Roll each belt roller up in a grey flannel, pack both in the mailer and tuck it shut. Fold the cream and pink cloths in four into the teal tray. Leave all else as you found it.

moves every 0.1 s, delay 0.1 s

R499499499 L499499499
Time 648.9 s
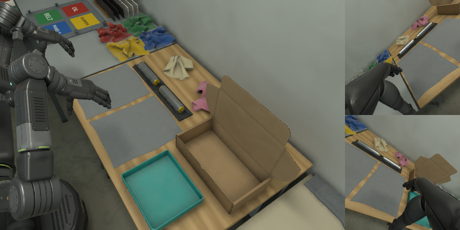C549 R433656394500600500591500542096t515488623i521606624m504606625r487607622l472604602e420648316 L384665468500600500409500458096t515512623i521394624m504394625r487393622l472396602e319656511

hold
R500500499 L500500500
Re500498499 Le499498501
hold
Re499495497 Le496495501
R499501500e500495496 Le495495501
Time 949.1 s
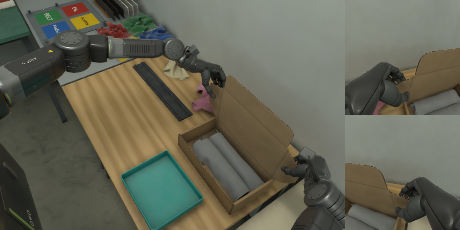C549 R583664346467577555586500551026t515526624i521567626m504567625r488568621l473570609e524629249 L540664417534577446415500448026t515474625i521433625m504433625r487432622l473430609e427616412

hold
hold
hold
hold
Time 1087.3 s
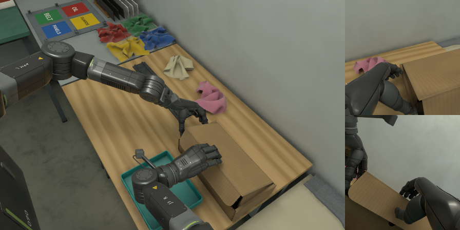C549 R526678359558573536562431539042t516520624i521576625m504577625r487579622l472580609e521629270 L519690399526588460418498442091t518507624i521402625m504401625r487400622l473403606e412629417

R503501500501500498500i500501500m500500501l500499500 Lt497497501
R502501500501500498500t499497500i500499500m500499500r500499500
R503501500501500498500t500501500i500498500m500498500r500498500l500499500
R503500500501500498500t500505500l500499500 Lt496498500
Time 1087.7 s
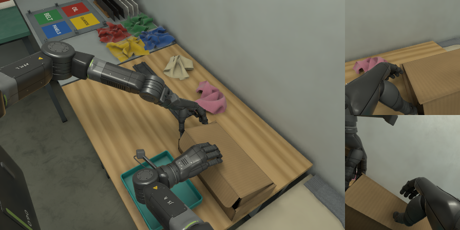C549 R527678360560571537560429538048t515513624i521577625m504577625r487577622l472580609e521630271 L520690399526588460418498442091t519507624i522402625m504401625r487400622l473403606e412629417

Rt500511499i500497500m500498500r500499500
R502500500501500499500t501517498i500494499m500497499
L500510496
Rt500497500i500502500m500501500
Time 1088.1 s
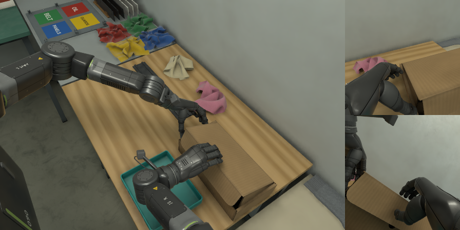C549 R527678360561570537559428537034t515524623i521572625m504574625r487576622l472579609e520630271 L520690399526588460419498442091t518508624i522401625m504401625r487400622l473403606e411629417

Rt500493501i500504501
Rt501492501i500504501 L500511497
Rt501494501i500501500
hold
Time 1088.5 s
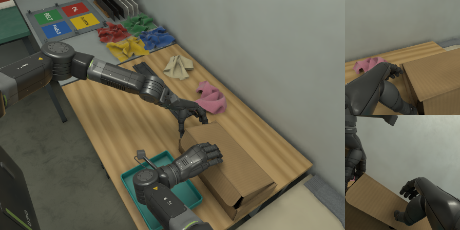C549 R527678360561570538559428537045t514516624i521576626m504576625r487576622l472579609e520630271 L520690399527588460419498442092t518509624i522402625m504401625r487400622l473403606e411629417

hold
Rt501500500
L499511496
Rt501501500
Rt502502500
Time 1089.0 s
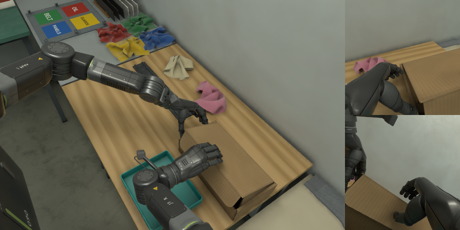C549 R527678360561570538559428537046t514515624i521576625m504576625r487576622l472579609e520630271 L520690399527588460419498442092t518508624i522402625m504401625r487400622l473403606e411629417

Rt502503500
hold
Rt502504500
hold
Rt502504500
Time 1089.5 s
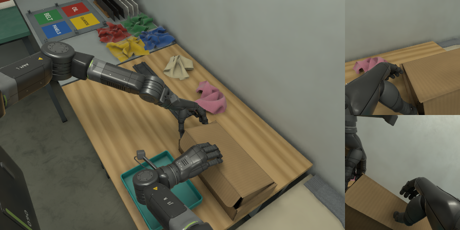C549 R527678360561570537559428537045t515515624i521576625m504576625r487576622l472579609e520630271 L520690399527588460419498442092t518508624i522402625m504401625r487400622l473403606e411629417

Rt502505500
hold
Rt502505500
hold
Rt502505500
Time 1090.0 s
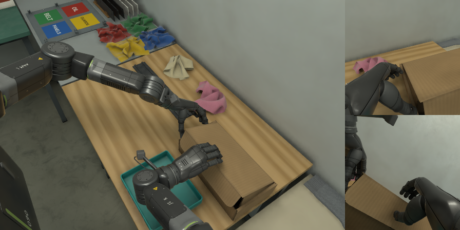C549 R527678360561570537559429538044t515517625i521576625m504576625r487576622l472579609e520630271 L520690399526588460419498442092t518508624i522402625m504401625r487400622l473403606e411629417

hold
hold
hold
hold
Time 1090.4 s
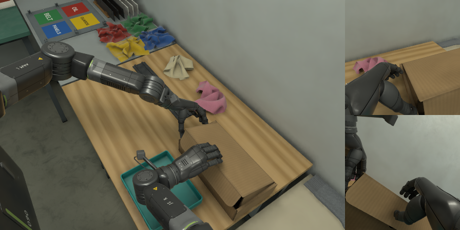C549 R527678360561570537559429538042t515518625i521576625m504576625r487576622l472579609e520630271 L520690399526588460419498442092t518508624i522402625m504401625r487400622l473403606e411629417

Rt503503499
hold
hold
hold
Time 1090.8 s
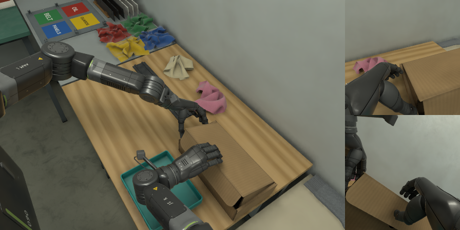C549 R527678360561570537559429537042t515519624i521576625m504576625r487576622l472579609e520630271 L520690399526588460419498442092t518508624i522402625m504401625r487400622l473403606e411629417

Rt502502500
hold
Rt502501500
hold
